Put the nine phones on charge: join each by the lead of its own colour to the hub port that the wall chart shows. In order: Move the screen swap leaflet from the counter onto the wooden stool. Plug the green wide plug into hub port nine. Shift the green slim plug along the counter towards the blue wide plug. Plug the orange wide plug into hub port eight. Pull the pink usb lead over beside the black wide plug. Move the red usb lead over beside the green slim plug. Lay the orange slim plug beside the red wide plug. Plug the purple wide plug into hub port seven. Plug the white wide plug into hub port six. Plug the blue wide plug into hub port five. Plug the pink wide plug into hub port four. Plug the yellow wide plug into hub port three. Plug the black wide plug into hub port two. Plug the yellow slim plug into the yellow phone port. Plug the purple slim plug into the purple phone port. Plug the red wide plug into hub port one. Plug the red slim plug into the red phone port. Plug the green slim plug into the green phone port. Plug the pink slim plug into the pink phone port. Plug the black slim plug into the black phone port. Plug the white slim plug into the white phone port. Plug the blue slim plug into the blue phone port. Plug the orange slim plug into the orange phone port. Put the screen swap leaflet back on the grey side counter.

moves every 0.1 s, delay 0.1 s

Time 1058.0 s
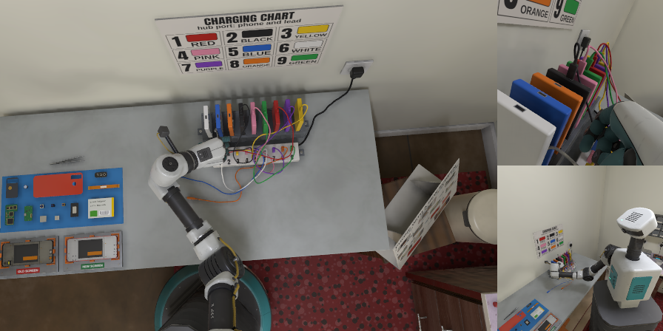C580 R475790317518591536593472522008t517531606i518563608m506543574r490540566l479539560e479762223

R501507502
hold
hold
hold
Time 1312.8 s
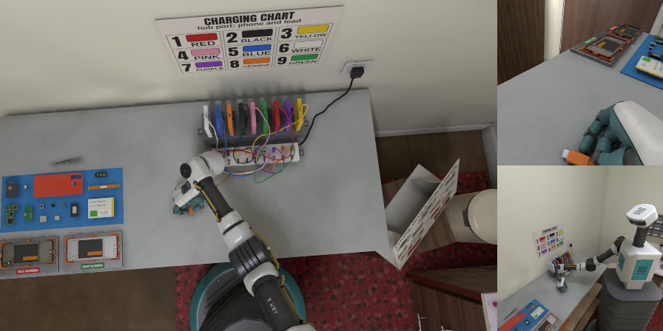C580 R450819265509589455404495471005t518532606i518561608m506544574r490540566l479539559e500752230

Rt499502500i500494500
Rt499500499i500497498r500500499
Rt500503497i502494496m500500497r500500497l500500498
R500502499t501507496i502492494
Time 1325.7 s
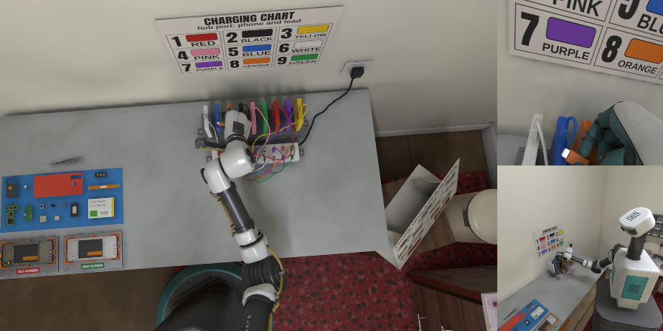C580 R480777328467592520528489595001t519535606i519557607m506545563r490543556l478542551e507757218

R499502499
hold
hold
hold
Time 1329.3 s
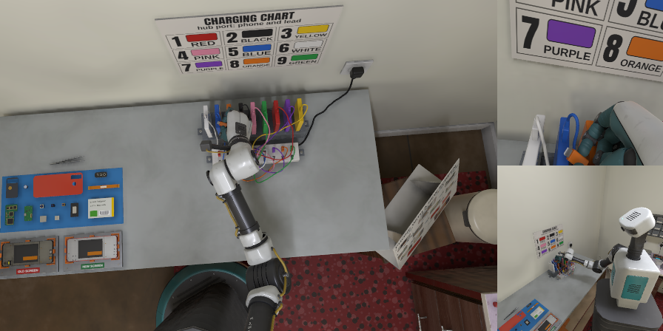C580 R480778329461589523526486596001t518534606i518558608m506543570r490541562l479540556e510757217

R499499499499501497500m500500497r500500497
R498498499497501493500t500506498i501493497m500500497r500500497l501501498
R498496500493501489500t501505498i501495498m500500497r500500497l501501498
R499496500490500486500t501503499i501497499m500500497l500501498
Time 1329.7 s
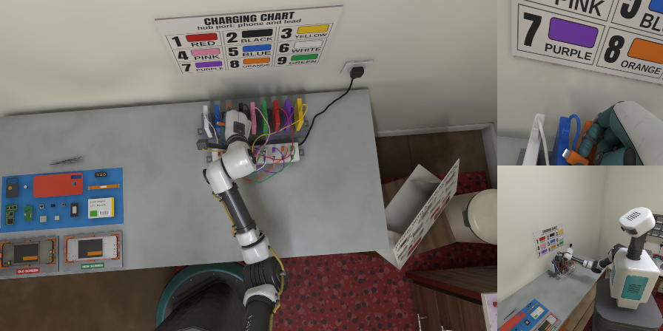C580 R480778329467592521526488596001t518534606i518557608m507544567r490541559l479541554e508757218

R500495500489500485500m500501498r499501498
R501495499490500486500i500498499m500501500r499501500
R502496498492500488500m500500501r500500501l500499501
R503497498494500490500m500500502
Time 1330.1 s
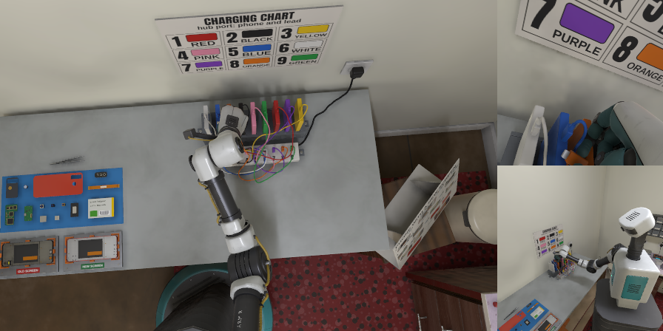C580 R481776328486599506525498597002t518534607i519557608m507544565r490542558l478541552e498753225

R502498499497500494500l501499501
Rr500500501
hold
hold
R504498498503501504500
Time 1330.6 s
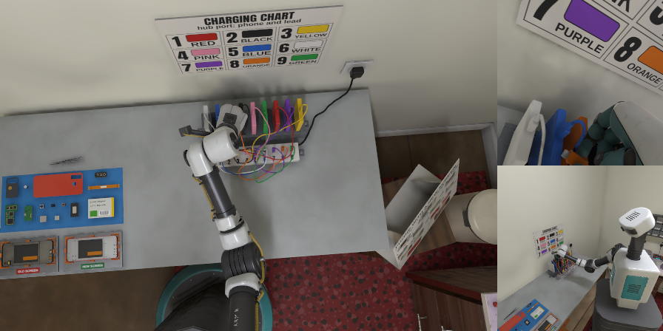C580 R482776328493600502525500597002t518534607i518557608m507544566r490542559l479540554e494751227

R508495497505501509500
R511492494507501512500
R511490490507501513500
R509489483506501512500
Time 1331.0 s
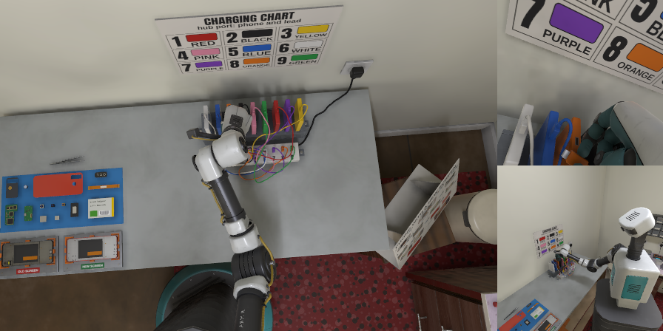C580 R484773327483598509526496596002t518534607i518557608m507544566r490542559l479540554e503753224

R507488478505501510500
R504486472504500508500
R501485468502499505500
R497491462500498504500t500505497r500500499
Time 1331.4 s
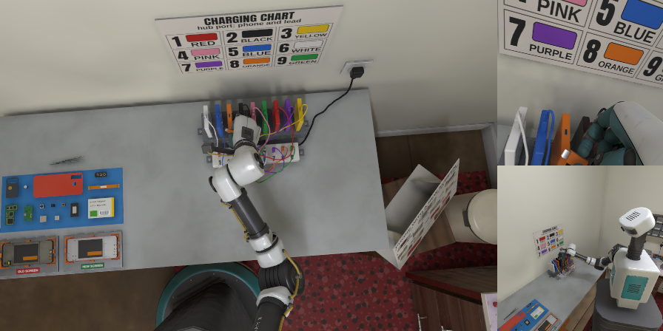C580 R487768319469593517528492596002t518534606i518557608m507544566r490542559l479540554e521755215

R493499458500497503500i501497499m500500499l500501499
R488507457500494503500t501506497i501496499m500500498r500501498l500501498
R481512459500492502500t501506497i501495498
R475519464500489502500t501507496m500501498r500501498
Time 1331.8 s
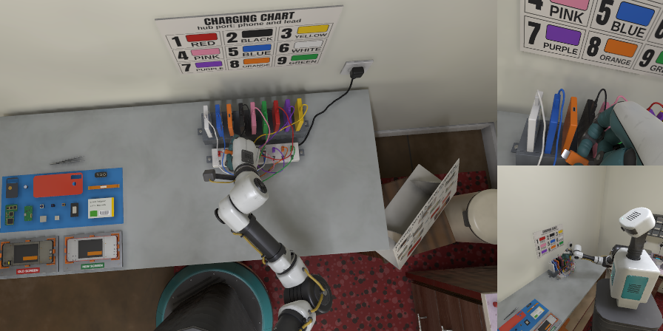C580 R484766302464592516524493597001t518534606i519557608m507544565r490542558l478541553e536752205

R470525470500487501500t501506497l500501499
R469531478499486501500t501505497i501496498
R469535484498485500500t501503498i500498499
R470539488498487500500m500499501r499500501l501499501
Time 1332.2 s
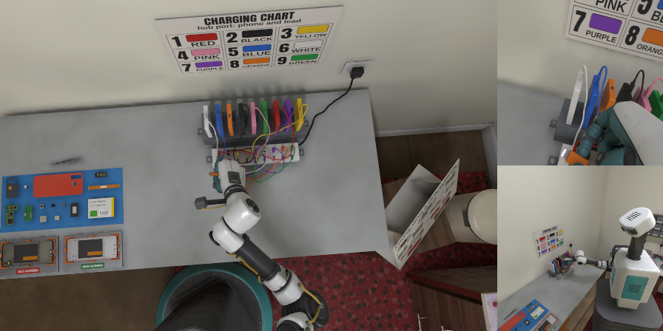C580 R471778288459591508504493600002t518534606i519557608m507545563r490543556l478542551e528763193

R471540491498489500500m500499502r500499502l501499502
R473539494498493500500m500499503
R475538497498497499500
R477536499498499498500
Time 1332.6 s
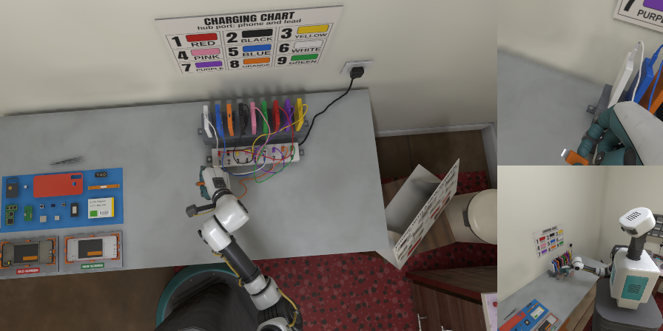C580 R461792285459591500491496600001t519534606i518557608m507544565r490542558l479541553e516769189

R480533500498500498500
R483530500499500498500
R486527500499500498500
R489524499
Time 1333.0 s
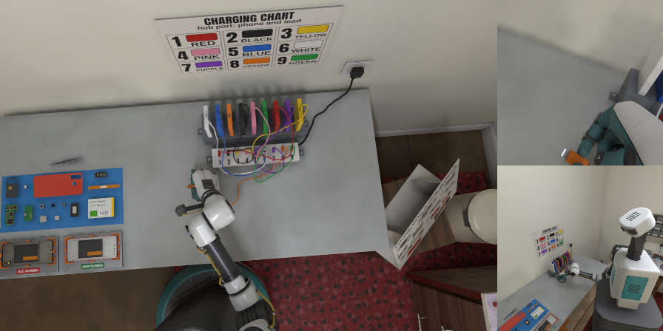C580 R452806285461592497490499599001t519534606i518557608m507544566r490542558l479541553e501773187

R492520499
R495516499
R497512500
R499509500
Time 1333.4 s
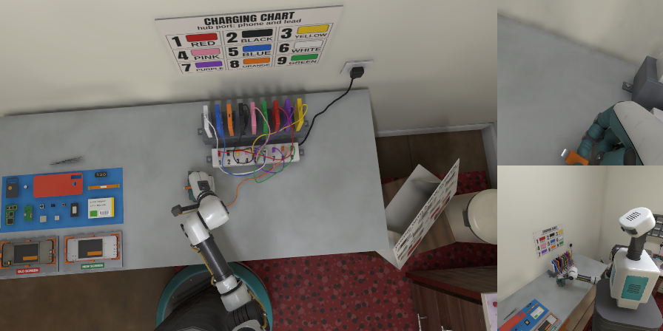C580 R449815285462592496490500599001t519534606i518557608m507544566r490542558l479541553e496773186

R499506499t500503499i500499500r500500501
R499503499t500501500r500500501
Rt500499500i500501500r500500499
Rt500496500i500503500r500500499
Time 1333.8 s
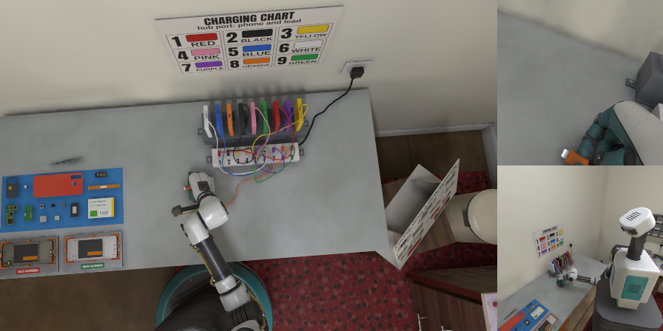C580 R449817285462592496490500599001t519534606i518557608m507544566r490542559l479541553e495773186

Rt500494500i499505500
Rt499495500i499507499m500500503r500499503l500499502
Rt499498500m500499505r500499505l500500503
Rm500500506l500498505
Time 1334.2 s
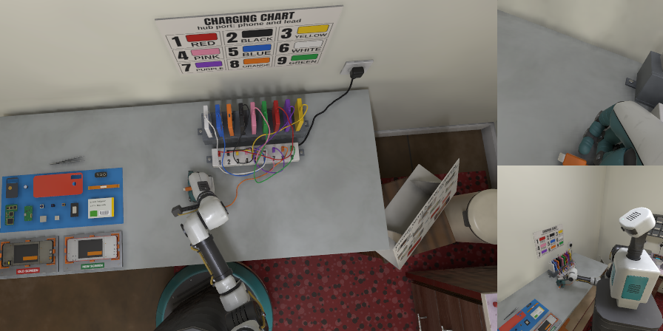C580 R449817285462592496490500599010t518528606i518563608m507544568r491541560l479541554e495773186

Ri500501500r499501503
R500500500501500500500m500500503r500500502l500499503
R500499500502500502500r500500502
R500498499504500504500
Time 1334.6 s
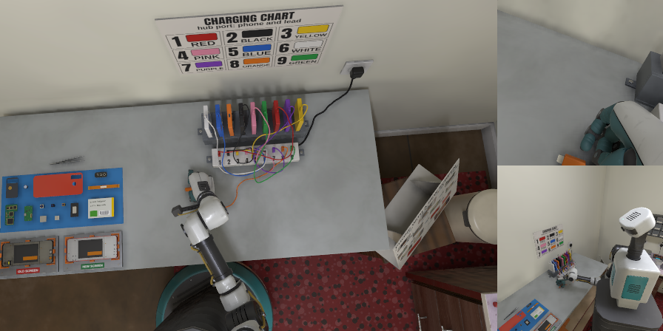C580 R449817285462592497490499599011t518529606i518565607m507543574r490541564l478539559e496773186

R499496499506500505500r500499501
R499495499507500505500r500499501
R499495499507500505500
R499497499505500504500
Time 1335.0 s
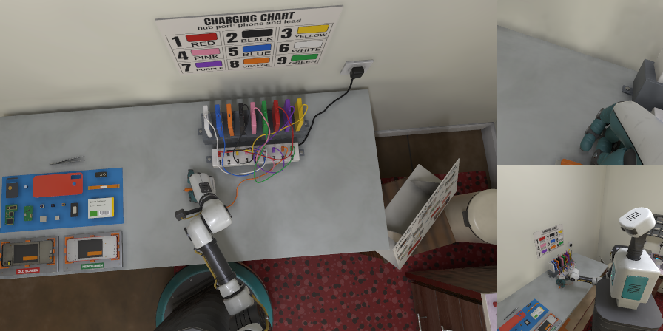C580 R448815285456590504490491599010t518529606i518565607m507543574r490540566l478539559e498774183

R499498500503500502500
hold
hold
hold
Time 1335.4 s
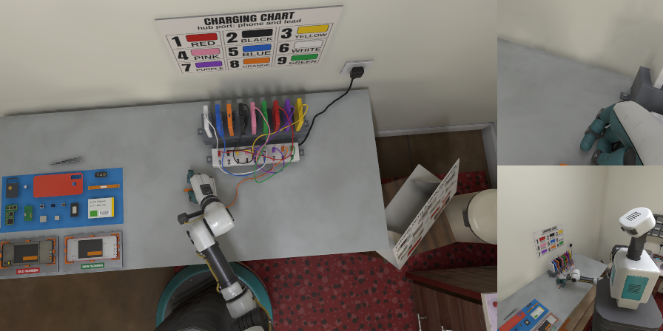C580 R448814285453588508491486599010t518529606i518565607m507543574r490540566l478539559e499774182

R500493499
R501485500499499501500
R504483502496495505500
R507485505492490510500
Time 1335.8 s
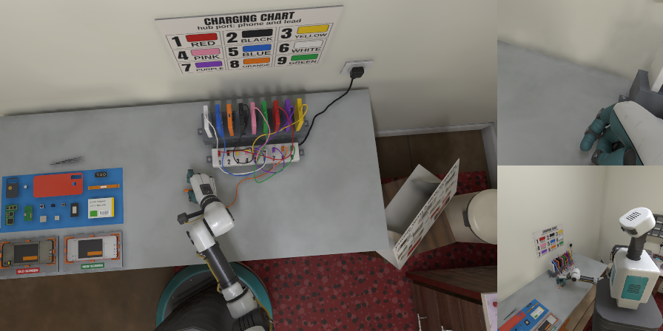C580 R449811285453588507490486599010t518529606i518565607m507543574r490540566l478539559e501774182

R510489506490487514500
R511492506489486515500
R509494505490488513500
R506496504493491510500
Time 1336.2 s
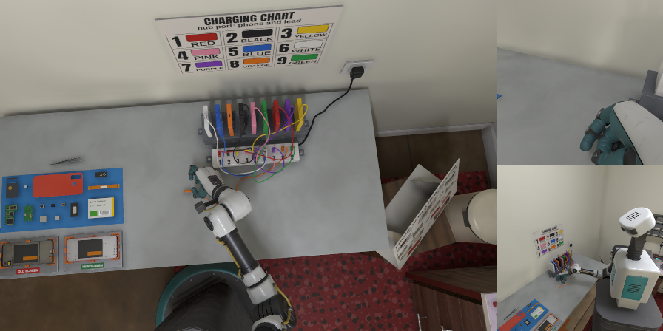C580 R452806287439578488475496597010t518529606i518565607m507543574r490540566l478539559e515768193

hold
R501500500
hold
hold
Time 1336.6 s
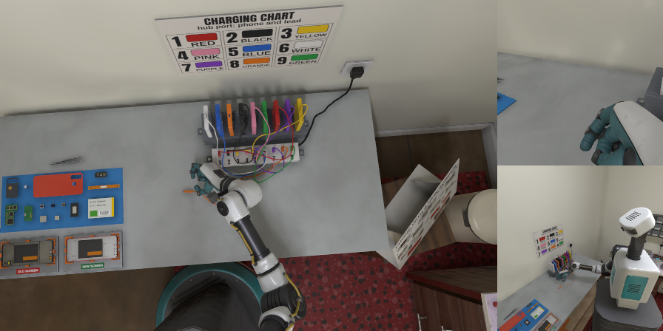C580 R453804287433571478468499595010t518529606i518565607m507543574r490540566l478539559e520764199

hold
Rt500498503i499502505
Rt500490512i497513514
Rt500477518i497528517
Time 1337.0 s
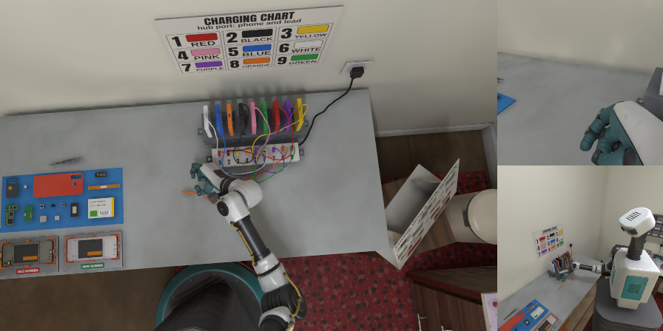C580 R454804287433571478468499595011t518528607i517566609m507543574r490540566l478539559e520764199

Rt498467514i499532511
Rt500471505i501525502
Rt498483499i501512498
Rt498492498
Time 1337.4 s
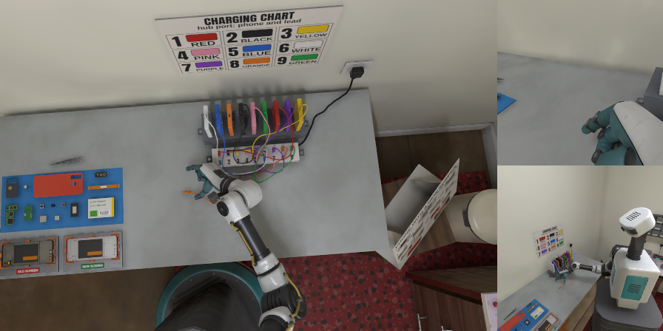C580 R454804287433571478468499595061t517496625i515601625m507543574r490540566l478539559e520764199

hold
Rt499503501i500498501
Rt500511501i500488501
Rt500511501
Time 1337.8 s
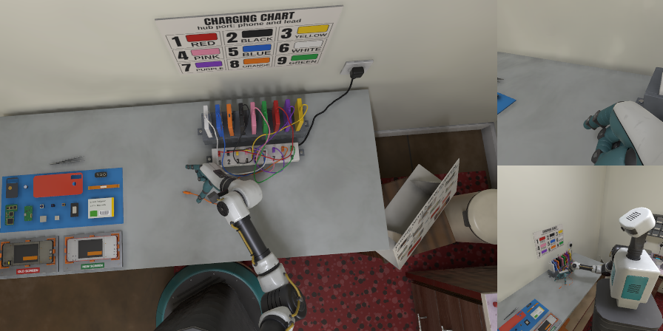C580 R454804287433571478468499595068t515490624i515604624m507543574r490540566l478539559e520764199

Rt500512500i500487500
Rt500510500i500488500
Rt500511500i500486500
Rt500512500i500487500
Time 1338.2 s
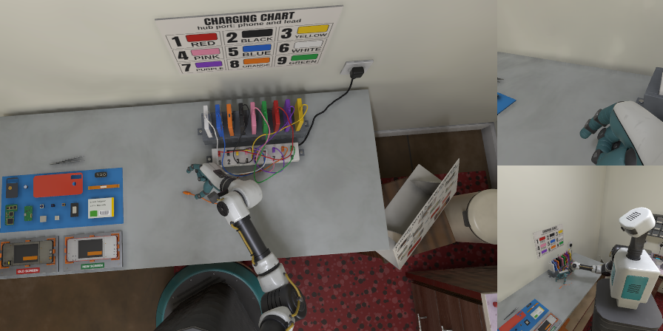C580 R454804287433571478468499595047t515504625i515588625m507543574r490540566l478539559e520764199

Rt500511500i500488500
Rt500510500i500488500
Rt500509500i500489500
Rt500509500i500495500
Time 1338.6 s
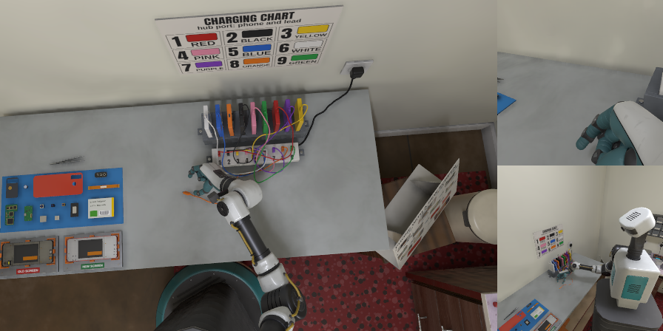C580 R454804287433571478468499595025t515517625i515572625m507543574r490540566l478539559e520764199

Rt500500499
Rt500504499i500494499m500500499r500500499l501500499
Rt500505500i500498500m499500500r499500500l501500500
Rt500504500
